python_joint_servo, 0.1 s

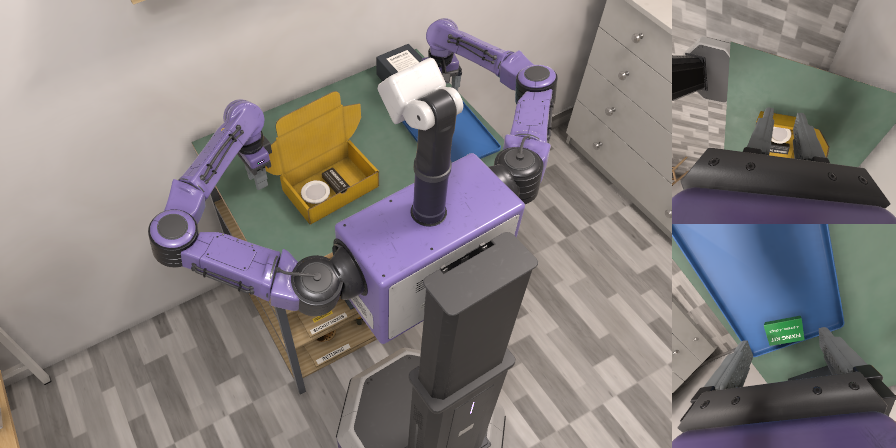R joints 86 55 85 64 -58 -99 57, 592 -443 92, 0 0 -100, 31 95 0, 94. L joints 106 46 80 103 -45 -109 3, 500 179 208, 1 0 -100, 100 4 1, 30. Torso joints 745. Base. Camera -555 497 1475, 53 -26 -81, -51 -86 -6
right.servo_j([1.507, 0.957, 1.487, 1.115, -1.018, -1.720, 0.996])
right.gripper.move(0.094)
left.servo_j([1.842, 0.811, 1.404, 1.792, -0.781, -1.898, 0.045])
left.gripper.move(0.030)
torso.move(0.745)
base.move(0.000, 0.000, 0.000)

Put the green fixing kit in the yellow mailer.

right.servo_j([1.485, 0.928, 1.487, 1.060, -1.026, -1.694, 0.958])
right.gripper.move(0.091)
left.servo_j([1.842, 0.810, 1.404, 1.791, -0.781, -1.898, 0.044])
